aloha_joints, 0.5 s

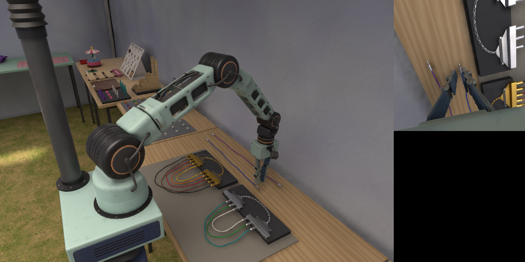R joints -14 64 -2 74 3 44 100, 612 132 58, -1 0 -100, -100 -2 1, 16. Torso joints 447. Base. Camera -49 -586 791, 40 79 -47, 89 -46 -1
[-0.242, 1.110, -0.035, 1.285, 0.055, 0.762, 1.740, 0.12, 0.447, 0.000, 0.000, 0.000]

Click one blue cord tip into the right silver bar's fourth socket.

[-0.265, 1.184, -0.049, 1.259, 0.070, 0.711, 1.780, 0.12, 0.447, 0.000, 0.000, 0.000]
